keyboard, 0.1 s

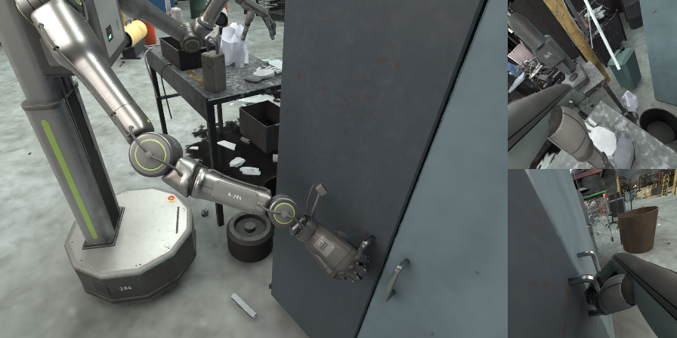R 274 638 501, 71 64 28, 37 -1 -93, 0, tips 16 53 146, 24 61 150, 4 60 148, -15 71 145, -33 60 130. L 18 333 1511, 0 100 0, -99 0 -15, 114, tips 18 13 147, 25 -124 148, 5 -125 149, -15 -125 145, -33 -123 122. Camera 1347, 0 58 81, 100 0 0

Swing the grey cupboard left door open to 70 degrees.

R> a16 s8 e2 L> d1 s1
